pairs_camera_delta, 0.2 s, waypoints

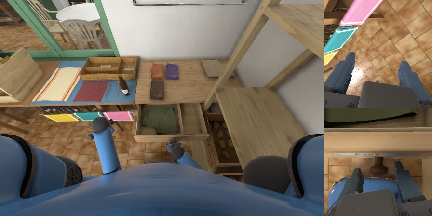R 76 281 878, -10 8 99, 98 -18 11, 55. L -351 119 734, -27 18 95, 56 83 0, 75. Base. Head 0 58. Camera 1592, 0 -53 -85

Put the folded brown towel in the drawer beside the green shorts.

R: position x=+0 y=+11 z=-9 rotation rx=-0.1 ry=-0.1 rz=+0.0 | L: position x=+0 y=+0 z=+0 | base forward=+0 left=+0 turn_left=+0.0
